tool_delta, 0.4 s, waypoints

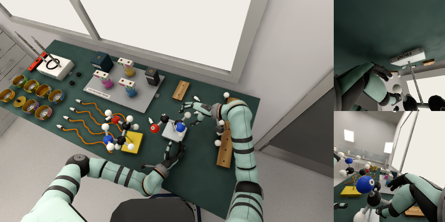R -2 678 318, -64 75 -15, -59 -36 72, 54, tips 13 8 104, 18 76 106, 4 74 106. L -60 771 241, 29 -40 87, -65 -75 -12, 45, tips 12 -13 104, 19 -71 106, 3 -70 105. Base. Camera 850, -11 88 46, 99 13 0

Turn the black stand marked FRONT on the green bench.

R466499478496474518499t500498500i500496500m500498500 L504557483536532486508t500505501i499498500m500497500
